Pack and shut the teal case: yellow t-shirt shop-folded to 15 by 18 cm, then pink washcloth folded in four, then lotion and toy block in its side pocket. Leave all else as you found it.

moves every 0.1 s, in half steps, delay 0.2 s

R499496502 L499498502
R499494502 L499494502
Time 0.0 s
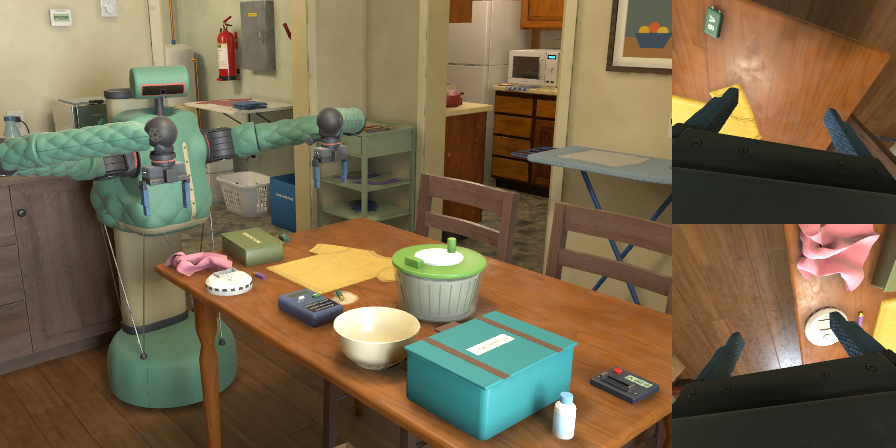C516 R382625715500600500575500566110e259589741 L495635828500600500576500566110e516597952

R499486502e513492495 L499486502e501494489
R499474502e512480497 L499474502e501480489
R498462504e512468497 L498464504e501470489
R498454504e515464496 L498454504e501466489
R499446502e515460496 L501448503e502462487
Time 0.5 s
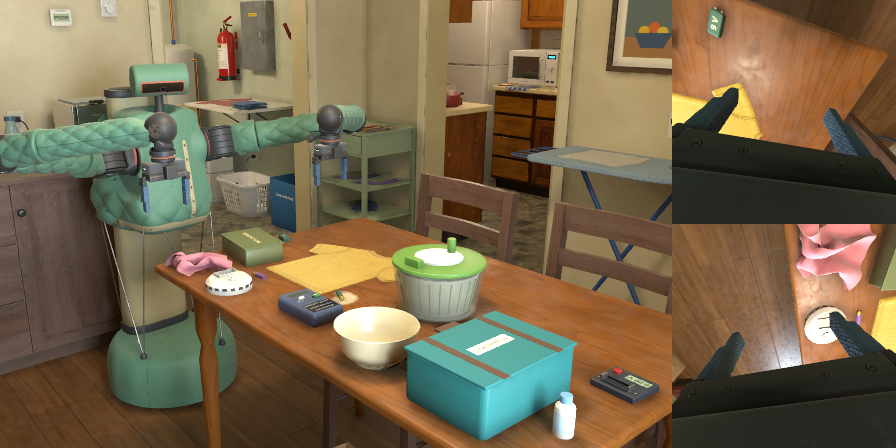C516 R382621715500600500575500566110e259585741 L495630828500600500576500566110e516593952

R499450502e515458496 L501450503e502460487
R499450502e515456496 L499450502e501458489
R499454502e515460496 L499454502e501460489
R499452502e515460496 L499454502e501462489
R499456502e513460495 L499458502e501462489
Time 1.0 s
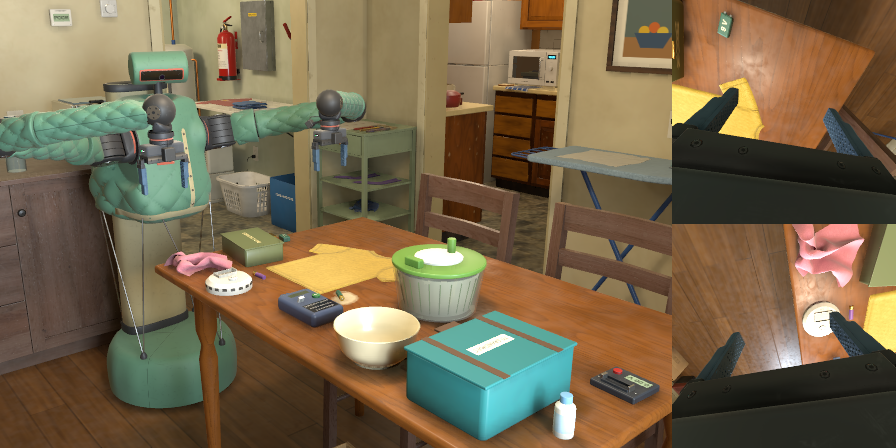C516 R382610715500600500575500566110e259576741 L495619828500600500576500566110e516583952

R498452504e515458496 L499454502e502460487
R498454504e515458496 L499454502e501460489
R501452503e515460496 L499452502e501462489
R501458503e515462496 L498458504e501464489
R499460502e515464496 L499460502e501466489
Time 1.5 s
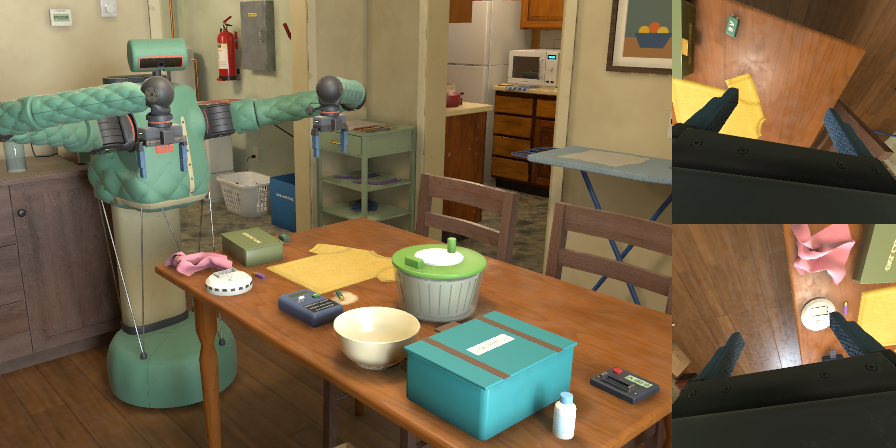C516 R382597715500600500575500566110e259562741 L495606828500600500576500566110e516570952

R499460502e513466495 L499462502e502468487
R499456502e513462495 L499456502e502464487
R498452504e515456496 L500454504e501460489
R498454504e515460496 L500454504e501460489
R498454504e515460496 L498454504e502462487
